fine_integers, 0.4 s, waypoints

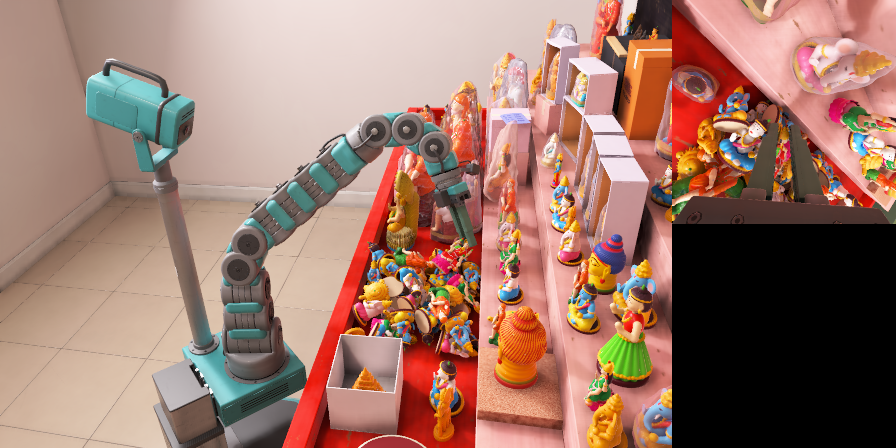R 491 -349 122, 4 -47 -88, -7 -88 47, 14. Camera -332 -1190 851, 43 76 -50, 85 -53 -7
49106,-34869,12183,26499,-838,727,1357

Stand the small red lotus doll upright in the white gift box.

44901,-34487,17406,26574,-1489,2666,879
